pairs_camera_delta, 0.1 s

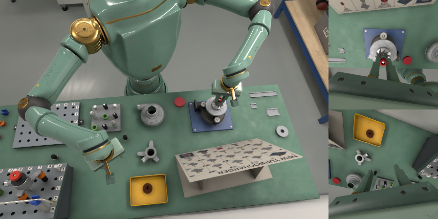R -185 182 749, -1 42 91, -82 52 -25, 58. L 247 -45 930, -2 41 91, -99 -11 3, 18. Base. Camera 1014, 1 -42 -91

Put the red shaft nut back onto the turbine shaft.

R: position x=+0 y=+0 z=+0 rotation rx=+0.0 ry=-0.1 rz=+0.1 | L: position x=-1 y=+1 z=+1 rotation rx=-0.3 ry=+11.9 rz=+25.9 grip=-10 | base forward=+0 left=+0 turn_left=+0.0
